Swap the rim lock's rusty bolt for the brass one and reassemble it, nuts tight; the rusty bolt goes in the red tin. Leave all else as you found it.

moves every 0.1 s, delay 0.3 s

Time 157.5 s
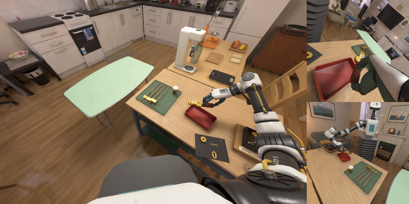C552 R599635349488599503402488518044t514518624i523577626m506577625r490543556l478542551e610594270 E492549

B505503507
B505503507
B504503507
B504503507
B504503506
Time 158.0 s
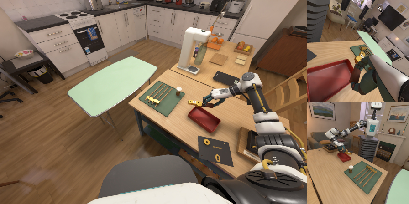C552 R599635349488599503402488518044t515518624i523577626m506577625r490543556l478542551e611594269 E492549

B503503505
B503502505
B503502505
B503502504
Rt503537488m500480492 B502502503
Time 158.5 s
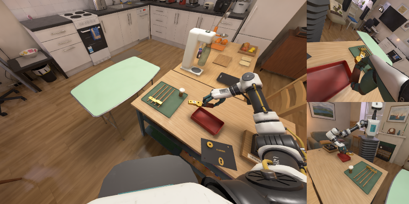C552 R599635349488599503402488518044t515518624i523577626m506577625r490543556l478542551e611594269 E492549

B502501503
B502501503
hold
B501501501
hold
